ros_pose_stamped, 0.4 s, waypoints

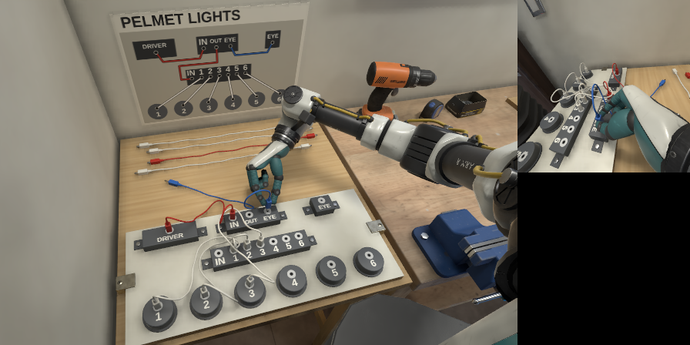R 344 -358 78, -42 63 -65, 81 58 4, 2, tips 14 34 124, 17 57 126, 7 45 67, -10 42 59, -21 41 54. Base. Camera 206 76 677, 24 -62 -74, -92 -40 4
pose: {position: {x: 0.3443, y: -0.3578, z: 0.0779}, orientation: {x: -0.405, y: -0.812, z: -0.209, w: 0.365}}
gripper: {position: 0.0017}
thumb: {thumb_x: 0.0142, thumb_y: 0.0341, thumb_z: 0.1243}
index: {index_x: 0.0166, index_y: 0.0572, index_z: 0.1259}
middle: {middle_x: 0.0068, middle_y: 0.0445, middle_z: 0.0666}
ring: {ring_x: -0.0098, ring_y: 0.0420, ring_z: 0.0592}
little: {little_x: -0.0212, little_y: 0.0410, little_z: 0.0535}
base: {forward: 0.0000, left: 0.0000, turn_left: 0.000}

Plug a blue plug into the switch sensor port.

pose: {position: {x: 0.3454, y: -0.3583, z: 0.0712}, orientation: {x: -0.406, y: -0.812, z: -0.208, w: 0.364}}
gripper: {position: 0.0002}
thumb: {thumb_x: 0.0153, thumb_y: 0.0394, thumb_z: 0.1231}
index: {index_x: 0.0172, index_y: 0.0518, index_z: 0.1244}
middle: {middle_x: 0.0068, middle_y: 0.0445, middle_z: 0.0667}
ring: {ring_x: -0.0105, ring_y: 0.0416, ring_z: 0.0586}
little: {little_x: -0.0209, little_y: 0.0410, little_z: 0.0529}
base: {forward: 0.0002, left: -0.0001, turn_left: 0.000}
